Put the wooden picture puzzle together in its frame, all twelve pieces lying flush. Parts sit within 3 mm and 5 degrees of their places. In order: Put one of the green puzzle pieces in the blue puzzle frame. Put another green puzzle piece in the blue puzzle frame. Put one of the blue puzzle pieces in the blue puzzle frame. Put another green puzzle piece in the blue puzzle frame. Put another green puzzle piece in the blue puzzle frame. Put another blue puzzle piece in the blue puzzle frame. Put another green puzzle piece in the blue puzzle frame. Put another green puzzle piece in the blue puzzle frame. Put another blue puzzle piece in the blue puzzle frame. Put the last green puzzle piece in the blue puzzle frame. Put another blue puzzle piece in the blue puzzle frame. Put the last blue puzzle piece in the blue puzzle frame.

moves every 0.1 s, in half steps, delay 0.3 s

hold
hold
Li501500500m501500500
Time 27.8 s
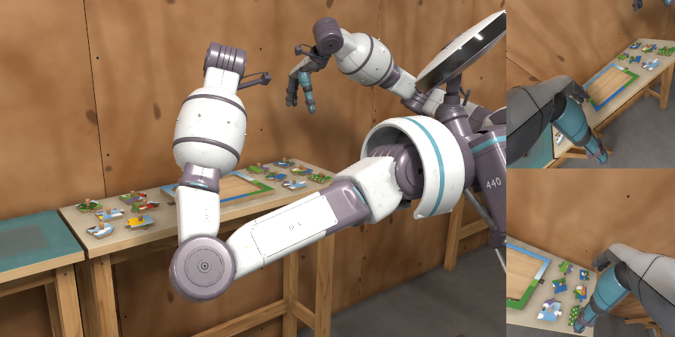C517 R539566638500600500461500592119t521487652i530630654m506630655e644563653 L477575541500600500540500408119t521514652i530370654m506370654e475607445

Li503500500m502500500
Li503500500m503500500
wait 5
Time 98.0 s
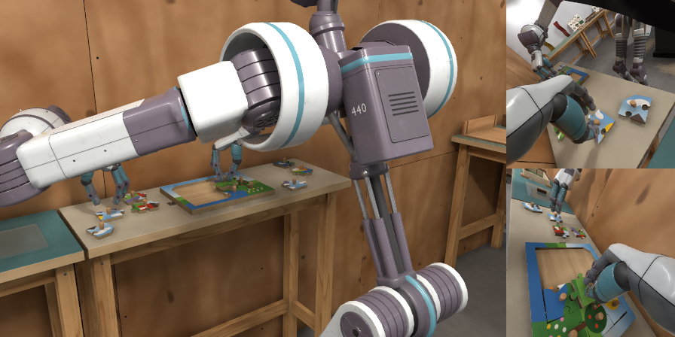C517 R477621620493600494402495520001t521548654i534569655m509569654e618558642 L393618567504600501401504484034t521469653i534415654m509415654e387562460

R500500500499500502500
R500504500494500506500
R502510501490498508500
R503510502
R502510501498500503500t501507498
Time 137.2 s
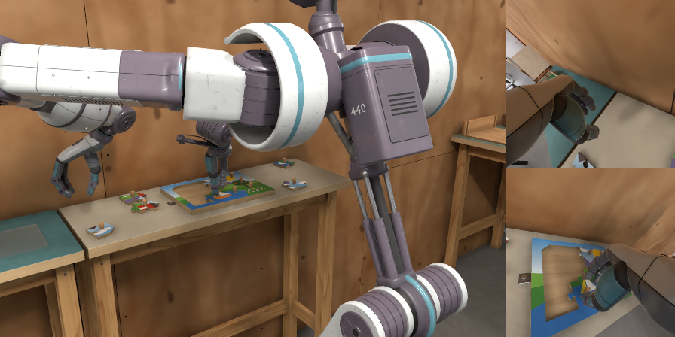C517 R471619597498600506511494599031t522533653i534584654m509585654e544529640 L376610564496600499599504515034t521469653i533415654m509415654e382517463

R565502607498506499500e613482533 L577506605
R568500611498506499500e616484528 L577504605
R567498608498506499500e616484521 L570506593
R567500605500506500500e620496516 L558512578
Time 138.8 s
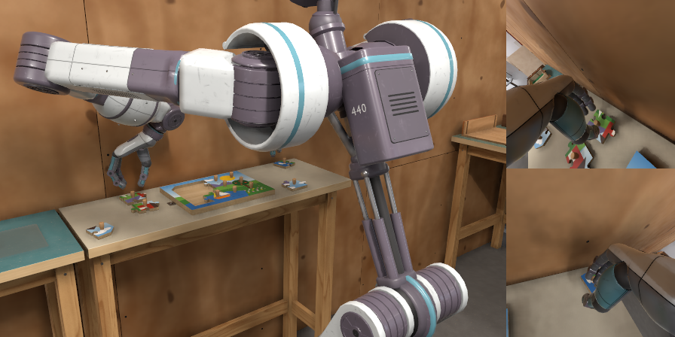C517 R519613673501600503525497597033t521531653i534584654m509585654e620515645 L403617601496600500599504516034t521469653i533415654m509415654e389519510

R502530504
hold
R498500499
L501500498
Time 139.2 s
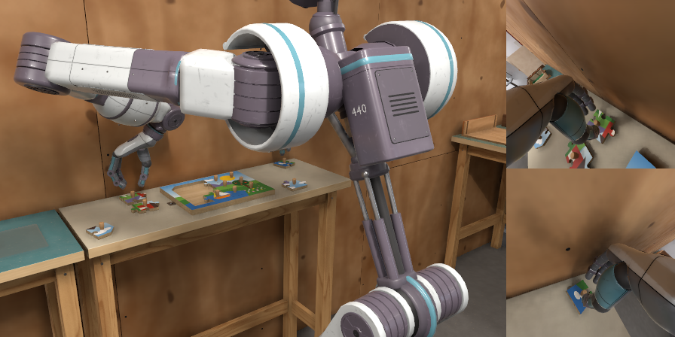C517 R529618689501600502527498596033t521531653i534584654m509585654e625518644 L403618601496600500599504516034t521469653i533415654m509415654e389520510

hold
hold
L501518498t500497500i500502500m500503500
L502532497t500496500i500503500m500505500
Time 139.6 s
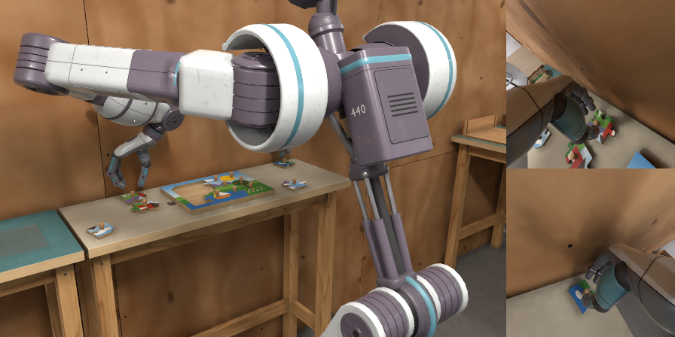C517 R529619689501600503528497596033t521531653i534584654m509585654e625518644 L403618601496600500599504516034t521469653i533415654m509415654e389520510

L501538498t500496500i500503500
L500530500t500496500i500503500m500505500
L500520500t500497500i500503500m500505500e503506507
Lt500497500i500503500m500505500
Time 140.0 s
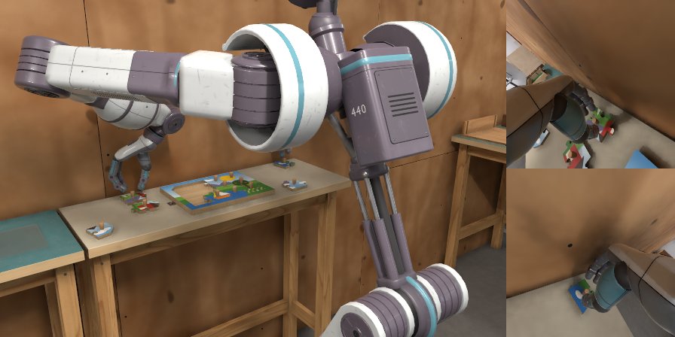C517 R529619689501600503528497596033t521531653i534584654m509585654e625518644 L403621601496600499599504516029t521467653i533417654m509417654e389522510

L500502500t500497500i500503500m500505500
Lt500497500i500503500m500505500
Lt500497500i500503500m500505500
Lt500496500i500503500m500505500
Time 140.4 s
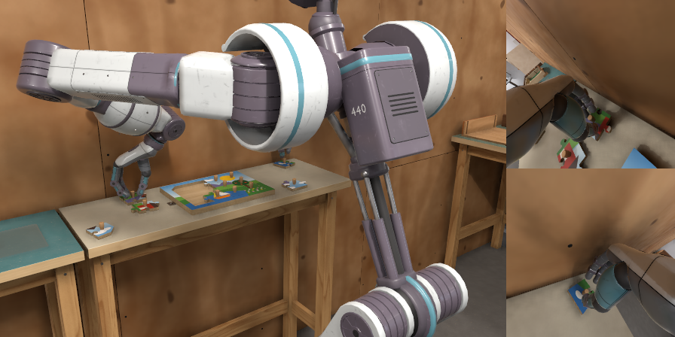C517 R529619689501600503528497596033t521531653i534584654m509585654e625518644 L403625601496600500599504516021t521463653i533420654m509423654e389524511

Lt500496500i500504500m500505500
Lt500496500m500505500
Lt500496500i500504500m500499500
L500498500t500498500i500504500
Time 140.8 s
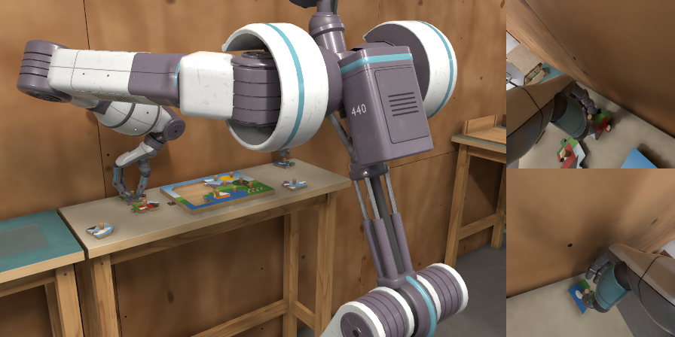C517 R529619689501600503528497596033t521531653i534584654m509585654e625518644 L403625601497600500599503516012t522459653i533425654m509430654e389524511

L500474500t500501500i500504500
L502448501500502500500t500498499i500499500m500503499
L509434501500514500500t500495499i500499500m500505499e496460478
L519440501500530500500t500494499i500500499e495458472
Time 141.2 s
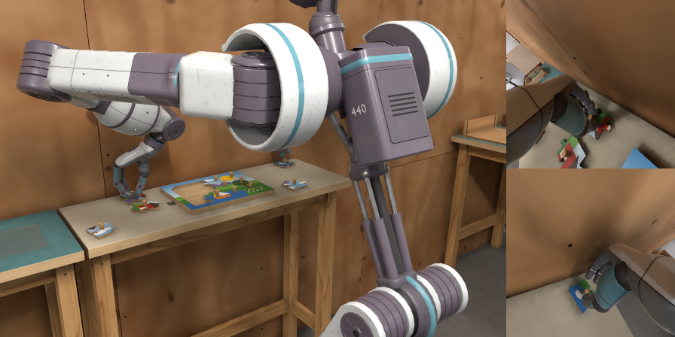C517 R529619689501600503528497596033t521531653i534584654m509585654e625518644 L403625601497600500599503516006t522456653i534429654m509431655e389524511

L533462505500552500500t500501500i500501500m500500501e491468463
L542490506498568499500t499500501i500503501m500501501e489484459
L544500506501574498500t500499501i500503501e487488448
L544500506501574498500t500497501i500505500e489492449
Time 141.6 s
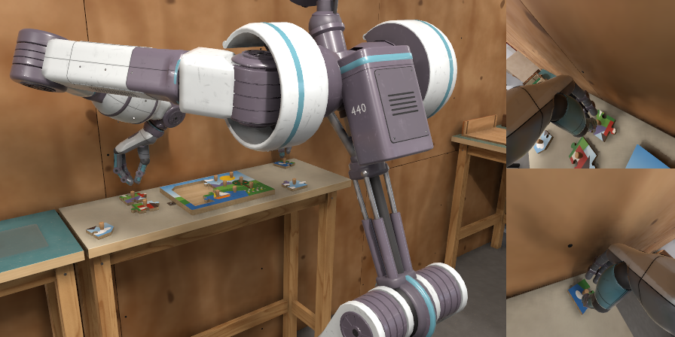C517 R529619689501600503528497596033t521531653i534584654m509585654e625518644 L404615601496600500600504508001t522453652i534429654m509434654e388516507

L547498505501574498500t500499500i500502500e488492443
L547500505502576497500t500496499i500503499m500502499e489496442
L546500507502576497500t500495498i499503499m499503498e491494448
L545504504502576497500e494496455
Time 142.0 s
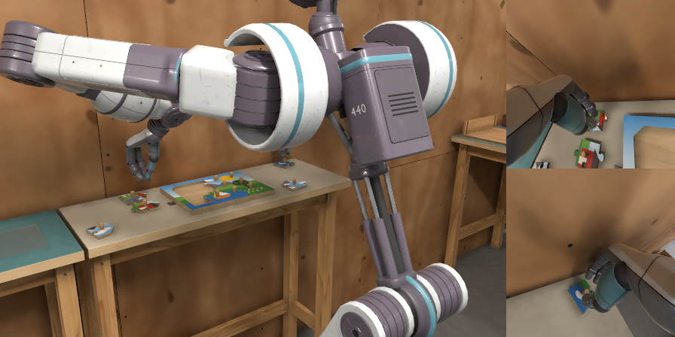C517 R529619689500600503528497596033t521531653i534584654m509585654e625518644 L414612603496600501589504455000t522451653i534433655m509435655e386513498

L546500507502576497500e492508454
L546498507502576497500e494514462
L544502506502576497500e497498479
L543500507502574497500e505466503
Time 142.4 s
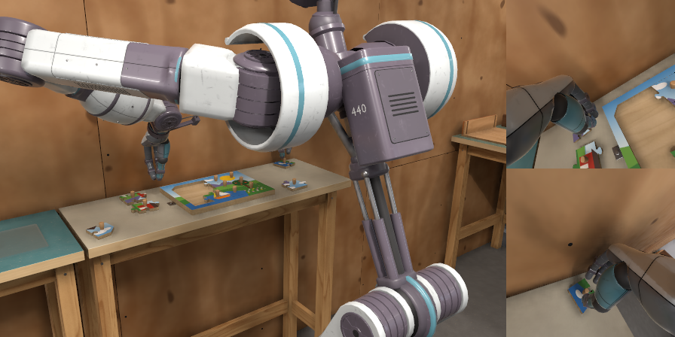C517 R529620689501600503528497596033t521531653i534584654m509585654e625518644 L425612604497600502551503414000t521449653i533436654m509436654e384512489

L539500507501566496500
L533498508501556496500
L529500507499550497500
L524500507501544498500e518456541
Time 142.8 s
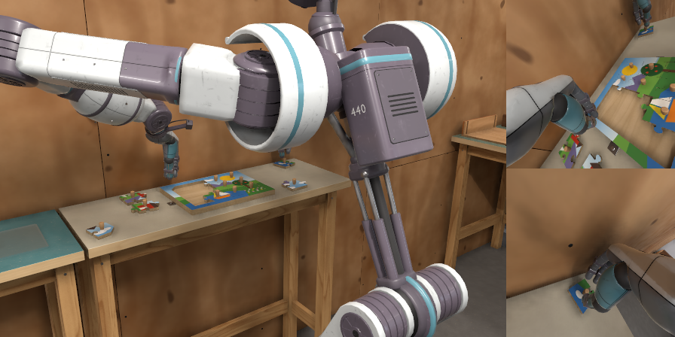C517 R529619689501600503528497596033t521531653i534584654m509585654e625518644 L434612605499600503498503400000t521449653i533436654m508437654e384510486

L522498507501538498500e502506518
L521502505498536499500e486554495
L522502503498538499500e483580493
L527502503499548497500e486584500
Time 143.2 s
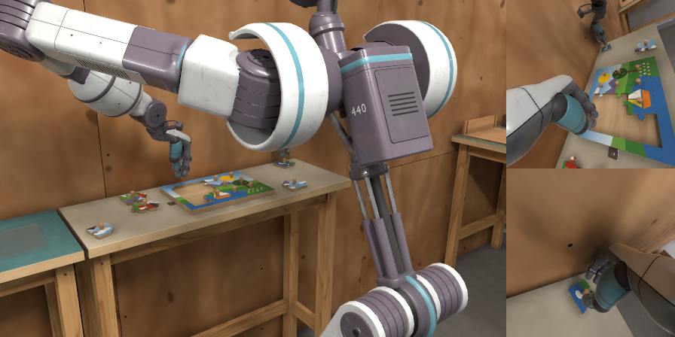C517 R529619689501600503528497596033t521531653i534584654m509585654e625518644 L440612606500600503464503407000t521449653i533436654m508437654e388498494

L533500505499556497500e493574517
L539498510501564498500e501564534
L544500510501570498500e510556557
L545502509500572500500e517546572
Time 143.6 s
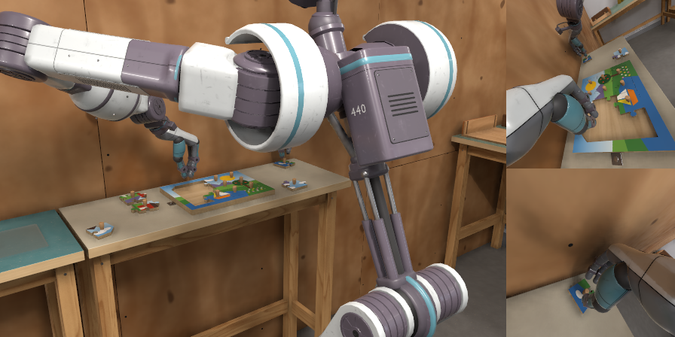C517 R529619689501600503528497596033t521531653i534584654m509585654e625518644 L446612607502600502435503424000t521449653i533436654m508437654e385512494

L545502509498572499500e521536579
L538508509498560499500e523528573
L524522504497540501500
L511522502499520502500
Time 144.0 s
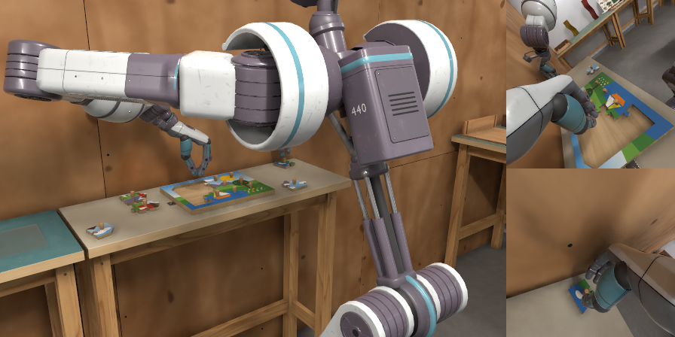C517 R529619689501600503528497596033t521531653i534584654m509585654e625518644 L455612608503600502407504464000t521449653i533436654m508437654e387523504

hold
L500502500
hold
hold
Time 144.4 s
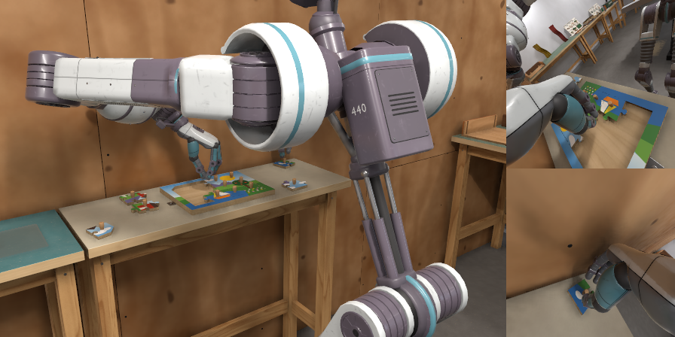C517 R529619689501600503528497596033t521531653i534584654m509585654e625518644 L461614609504600500400504495000t521449653i533436654m508437654e390529515

hold
L492480494500494500500t501498500i500500499m500499500
L480460487500484500500t500507501i501492501m501491501
L454454469500464500500t500516501i501486501m501485501e474464420
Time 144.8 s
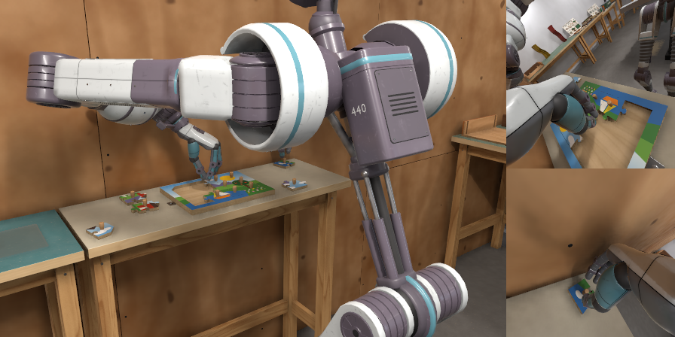C517 R529619689501600503528497596033t521531653i534584654m509585654e625518644 L461615609504600500400504496000t521449653i533436654m508437654e390529515

L430460450500444500500t500519500i500487500m500483500e468460382
L413462439500432500500i500487500m500487500e469462353
L408464436501430498500e477464345
L410464437501428498500t500502500i500495500e490464351
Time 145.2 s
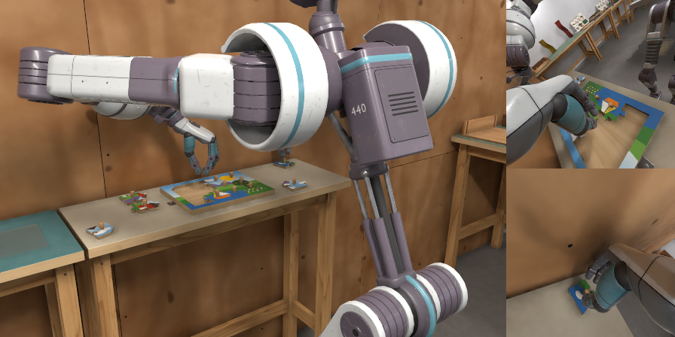C517 R529619689501600503528497596033t521531653i534584654m509585654e625518644 L456609607503600500402503482008t521456653i534428655m509428655e387524507

L412462438500428500500
L412460438500428500500
L412464438500430500500
L410462440499430502500
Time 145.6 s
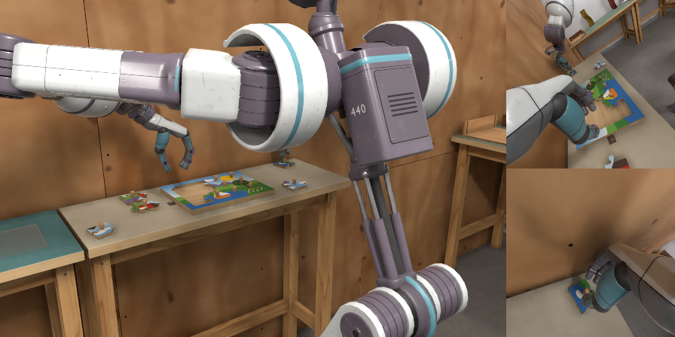C517 R529619689501600503528497596033t521531653i534584654m509585654e625518644 L437601593503600502423504436033t521469653i534416655m509415655e382516475

L412464441499430502500
L428470454499442502500
L449480465499460502500
L472490484499478502500
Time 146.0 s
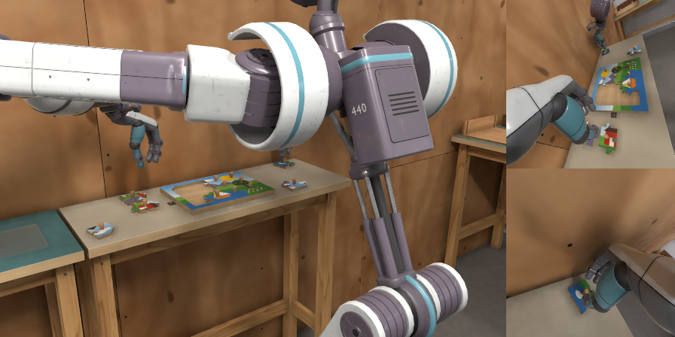C517 R529619689500600503528497596033t521531653i534584654m509585654e625518644 L418593580502600504466504406034t521469653i534415655m509415655e385515446

hold
hold
hold
L499510509499488502500
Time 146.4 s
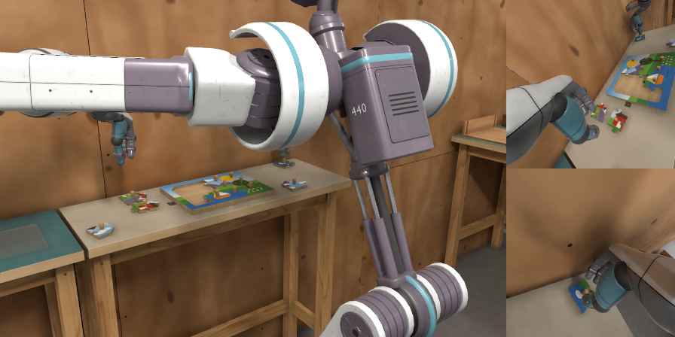C517 R529619689501600503528497596033t521531653i534584654m509585654e625518644 L406588572501600504498504400034t521469653i534415655m509415655e388518432

L499520519497472501500
Re500502500 L499528531498456499500e485508543
L496534541500444500500e484524556
L496540545501436503500e480524576
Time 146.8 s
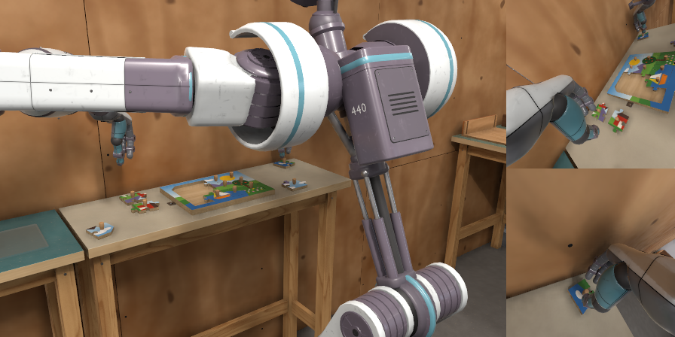C517 R529619689501600503528497596033t521531653i534584654m509585654e625518644 L406588573500600504499504400034t521469653i534415655m509415655e388518433

L495542550501432503500e480514598
L496542553501428503500e481504615
L497546551499428502500e486508628
L497546551498428503500e492510634
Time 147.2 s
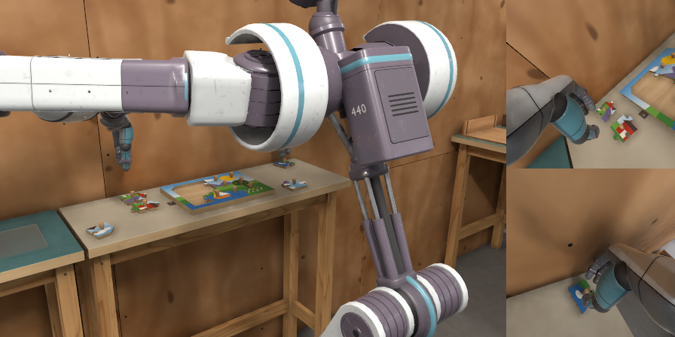C517 R529619689501600503528497596033t521531653i534584654m509585654e625518644 L405596581500600503539503408034t521469653i534415655m509415655e385521445

L494542552499428504500e502514641
L495544547498434503500e509516634
L496542541498442503500e513520617
L498544528498460503500e512524583
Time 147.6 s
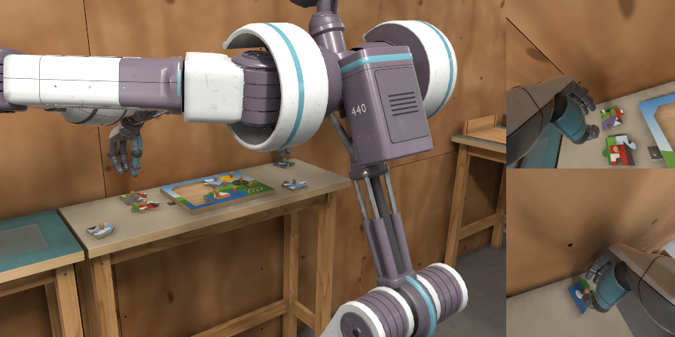C517 R529619689501600503528497596033t521531653i534584654m509585654e625518644 L404604592499600502580502440034t521469653i534415655m509415655e382522470

L501550513499480502500e510528550
L499534504e504516519
L501518498
hold
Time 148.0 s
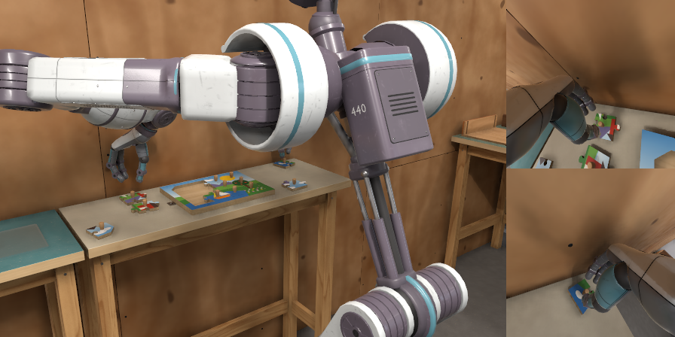C517 R529620689501600503528497596033t521531653i534584654m509585654e625518644 L403614600497600501597503478034t521469653i534415655m509415655e384527493

hold
L500514500t500499500i500501500m500501500
L500528500t500495500i500504500m500504500
L501534498t500495500i500505500m500505500
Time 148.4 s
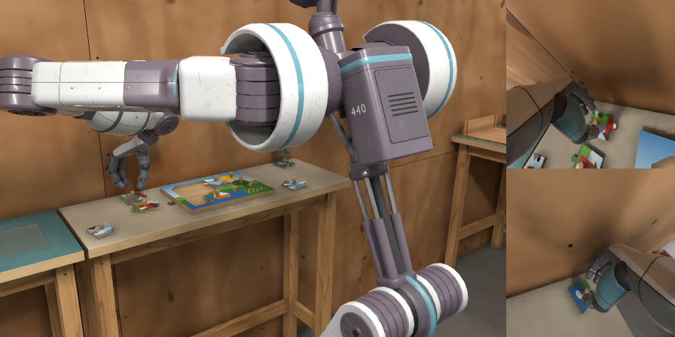C517 R529619689501600503528497596033t521531653i534584654m509585654e625518644 L403618601497600501598503480034t521469653i534415655m509415655e384529496

L501530498t500495500i500505500m500505500
L500518500t500496500i500505500m500505500
Lt500496500i500505500m500505500
Lt500496500i500505500m500505500
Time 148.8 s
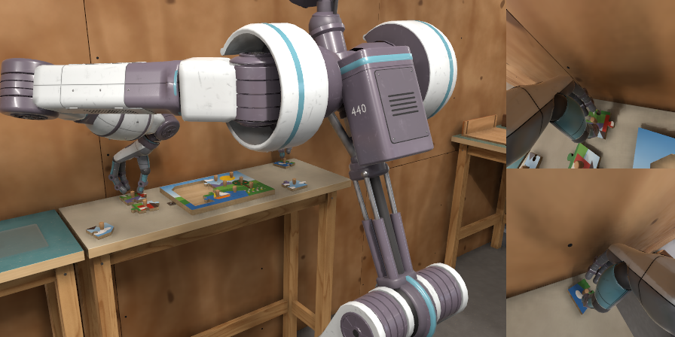C517 R529619689501600503528497596033t521531653i534584654m509585654e625518644 L403623601497600501598503480027t522465653i534419655m509418655e385532496

Lt500496500i500505500m500505500
Lt500496500i500505500m500505500
Lt500496500i500506500m500506500
Lt499496500i500506500m500506500
